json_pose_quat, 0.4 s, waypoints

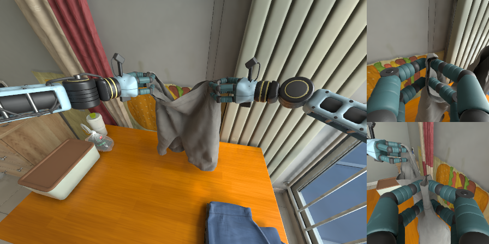R 583 -31 533, 43 88 -21, 90 -44 -1, 0, tips 19 -10 129, 19 4 127, -19 7 128, -19 -8 128. L 599 198 540, 85 -49 -19, -50 -87 1, 0, tips 18 9 129, 19 -7 128, -19 -9 129, -19 7 129. Base. Head 8 40. Camera 139 12 749, 76 11 -64, 14 -99 0
{"right": {"position": [0.583, -0.031, 0.533], "rotation": [0.336, -0.660, -0.409, -0.533], "gripper": 0.000, "thumb": [0.019, -0.010, 0.129], "index": [0.019, 0.004, 0.127], "middle": [-0.019, 0.007, 0.128], "ring": [-0.019, -0.008, 0.128]}, "left": {"position": [0.599, 0.198, 0.540], "rotation": [0.169, 0.746, -0.195, 0.614], "gripper": 0.000, "thumb": [0.018, 0.009, 0.129], "index": [0.019, -0.007, 0.128], "middle": [-0.019, -0.009, 0.129], "ring": [-0.019, 0.007, 0.129]}, "base": [0.000, 0.000, 0.000], "head": [0.138, 0.698]}

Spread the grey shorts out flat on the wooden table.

{"right": {"position": [0.583, -0.031, 0.534], "thumb": [0.019, 0.008, 0.119], "index": [0.019, -0.018, 0.113], "middle": [-0.019, -0.018, 0.112], "ring": [-0.019, 0.019, 0.111]}, "left": {"rotation": [0.169, 0.746, -0.194, 0.614], "thumb": [0.019, -0.008, 0.120], "index": [0.019, 0.019, 0.112], "middle": [-0.019, 0.019, 0.112], "ring": [-0.019, -0.019, 0.112]}}
